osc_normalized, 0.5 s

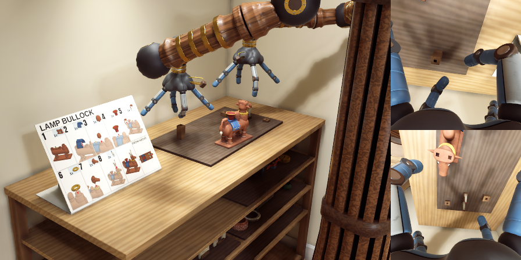R 632 -218 1083, 0 0 -100, 89 -45 0, 172, tips 0 -95 179, 146 0 158, 0 96 179, -147 0 157. L 699 119 1011, 0 0 -100, -92 40 0, 53, tips 0 36 166, 144 0 159, 0 -36 166, -146 0 158. Base. Camera -652 1270 1654, 68 -63 -37, -67 -74 2

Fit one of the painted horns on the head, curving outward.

[0.050, -0.075, -0.028, 0.003, 0.005, 0.066, -0.41, 0.000, 0.073, 0.003, 0.000, 0.000, 0.000, 0.000, -0.124, 0.002, 0.000, 0.000, 0.000, 0.000, 0.000, 0.000, 0.000, 0.000, 0.000, 0.45, 0.000, 0.000, 0.000, 0.000, 0.000, 0.000, 0.000, 0.000, 0.000, 0.000, 0.000, 0.000, 0.000, 0.000, 0.000]
